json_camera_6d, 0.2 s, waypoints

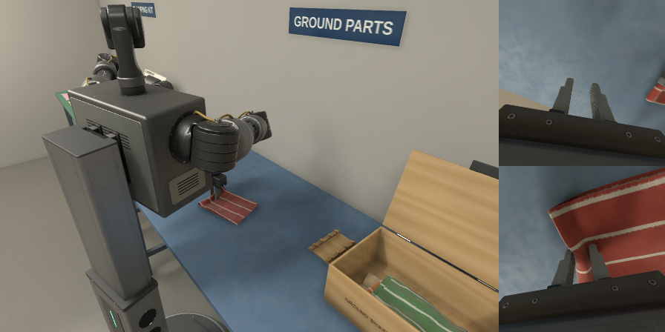R -156 132 1357, -3 86 52, 79 34 -52, 25. L -372 -71 1432, 1 87 50, 79 30 -54, 29. Base. Camera 803, -1 -87 -49
{"right": {"position": [-0.156, 0.132, 1.357], "rotation": [0.618, -0.392, 0.682, 0.786, 0.339, -0.517], "gripper": 0.025}, "left": {"position": [-0.372, -0.071, 1.432], "rotation": [0.615, -0.395, 0.682, 0.788, 0.301, -0.537], "gripper": 0.029}, "base": [0.000, 0.000, 0.000]}

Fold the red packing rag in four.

{"right": {"position": [-0.156, 0.132, 1.357], "rotation": [0.618, -0.393, 0.681, 0.786, 0.339, -0.517], "gripper": 0.024}, "left": {"position": [-0.372, -0.071, 1.432], "rotation": [0.615, -0.395, 0.682, 0.788, 0.301, -0.537], "gripper": 0.029}, "base": [0.000, 0.000, 0.000]}
